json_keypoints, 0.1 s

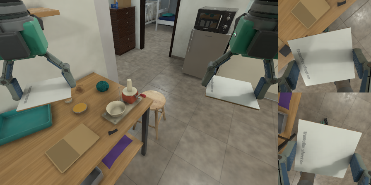R 352 -205 1193, 0 0 -100, -42 -91 0, 89. L 349 205 1192, -1 0 -100, 42 -91 0, 89. Base. Head 0 40. Camera 127 -1 1368, 77 0 -64, 0 -100 0
{"right": {"points": [351.9, -205.0, 1313.2, 375.1, -155.2, 1193.4, 328.8, -254.2, 1193.1]}, "left": {"points": [349.9, 204.7, 1312.2, 371.9, 155.1, 1192.0, 326.4, 254.6, 1192.4]}, "base": [0.0, 0.0, 0.000], "head": [0.000, 0.697]}

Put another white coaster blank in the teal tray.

{"right": {"points": [352.0, -204.5, 1313.4, 369.3, -167.8, 1193.4, 335.1, -240.8, 1193.3]}, "left": {"points": [350.1, 205.2, 1312.1, 366.0, 169.0, 1192.0, 332.8, 241.5, 1192.3]}, "head": [-0.002, 0.697]}
